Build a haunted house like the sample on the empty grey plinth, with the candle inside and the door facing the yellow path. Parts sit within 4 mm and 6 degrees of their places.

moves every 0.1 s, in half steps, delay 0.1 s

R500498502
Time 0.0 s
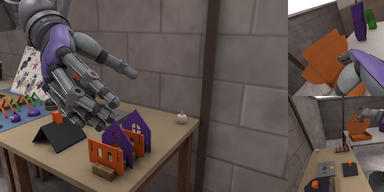C518 R494518323584553494486511402093t515490622i521603619m504605623r487605619l472601598e429493350

hold
Ri501500500r500493502l500498501
R498500500i502500500m501500500r500464501l501481507
Rm502500500r501442485l504457503
Rm502500500r503440464l509440482
Ri501500500r504462462l509452467
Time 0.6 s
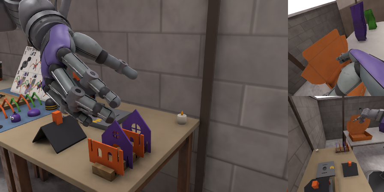C518 R494518323584553494486511402093t515490622i523603619m505605623r487557615l474570605e429493350

Rr503484473
Rr501496488l502495487
Rr500499495l502499498
Rl501499498 B504497500
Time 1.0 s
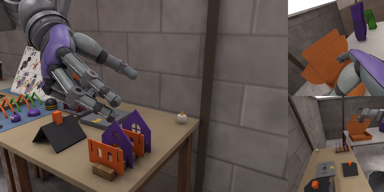C518 R494518323584553494486511402093t515490622i524603619m506605623r491532581l481534574e429493350

Rr500500498 B514488500
B526477500
Rl501500498 B534470499
Rl501500499 B535470499
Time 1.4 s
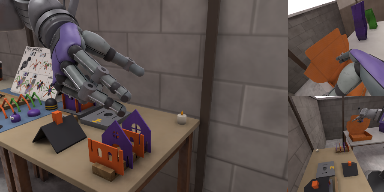C518 R501518329585553494486511402093t515490622i524603619m506605623r491532579l481532572e438493357

B531474500
B520483500
hold
hold
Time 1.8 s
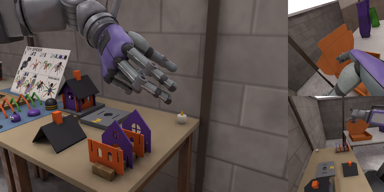C518 R513518339584553494486511402093t515490622i524603619m506605623r491532579l482532571e447493365

hold
hold
hold
hold
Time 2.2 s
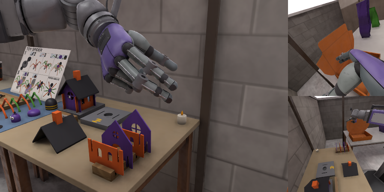C518 R512518338584553494486511402093t515490622i524603619m506605623r491532579l482532571e447493365

hold
R501498506498496500500t500503500i500498501m500497500
R505498514494492501500t500507500i500495502m500493500
R510500527489482502500t500510500i500492503m500490500
